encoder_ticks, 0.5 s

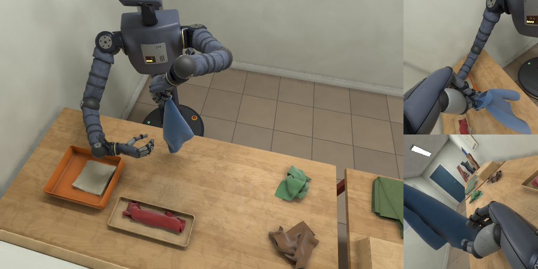R joints 46 27 -36 70 125 -72 7, 555 -59 206, -61 79 -12, 79 61 0, 28, tips 15 25 124, 21 68 125, 4 69 125, -12 69 122, -27 71 109. L joints 108 16 -67 55 126 -106 -57, 526 52 458, -1 0 -100, 41 91 -1, 0, tips 12 -39 125, 21 -50 125, 5 -47 125, -12 -46 122, -28 -49 110. Torso joints 679. Base. Camera 1196 131 1219, -53 5 -85, 11 99 -1
2566,2358,1642,2839,3468,1226,2124,28,15,25,124,21,68,125,4,69,125,-12,69,122,-27,71,109,3277,2235,1281,2671,3482,841,1401,0,12,-39,125,21,-50,125,5,-47,125,-12,-46,122,-28,-49,110,679,0,0,2048

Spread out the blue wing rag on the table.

2566,2357,1642,2838,3467,1227,2125,28,15,25,124,21,68,125,4,69,125,-12,69,122,-27,71,109,3278,2235,1281,2671,3483,841,1402,0,16,-57,119,20,-39,122,5,-45,124,-12,-46,122,-28,-50,110,679,0,0,2048
